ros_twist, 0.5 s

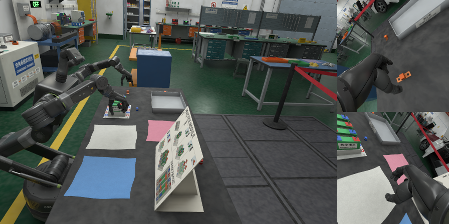R 500 -260 963, 0 0 -100, 82 57 0, 49, tips 14 15 124, 24 79 125, 6 79 125, -10 40 66, -22 39 60. L 477 450 879, 0 -1 -100, -99 -12 0, 53, tips 15 -1 124, 16 -94 127, 6 -44 74, -10 -41 66, -21 -39 59. Base. Camera 674 -1367 1513, 9 90 -44, 100 -6 8

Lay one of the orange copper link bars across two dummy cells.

right_twist: {linear: {x: 0.000, y: 0.000, z: 0.000}, angular: {x: 0.00, y: 0.00, z: 0.00}}
right_gripper: {position: 0.049}
right_thumb: {thumb_x: 0.000, thumb_y: 0.000, thumb_z: 0.000}
right_index: {index_x: 0.000, index_y: 0.000, index_z: 0.000}
right_middle: {middle_x: 0.000, middle_y: 0.000, middle_z: 0.000}
right_ring: {ring_x: 0.000, ring_y: 0.000, ring_z: 0.000}
right_little: {little_x: 0.000, little_y: 0.000, little_z: 0.000}
left_twist: {linear: {x: 0.000, y: -0.001, z: -0.024}, angular: {x: 0.00, y: 0.00, z: 0.00}}
left_gripper: {position: 0.043}
left_thumb: {thumb_x: 0.000, thumb_y: -0.010, thumb_z: -0.001}
left_index: {index_x: 0.000, index_y: 0.013, index_z: -0.002}
left_middle: {middle_x: 0.000, middle_y: 0.000, middle_z: 0.000}
left_ring: {ring_x: 0.000, ring_y: 0.002, ring_z: 0.002}
left_little: {little_x: 0.000, little_y: 0.000, little_z: 0.002}
cmd_vel: {linear: {x: 0.000, y: 0.000}, angular: {z: 0.000}}
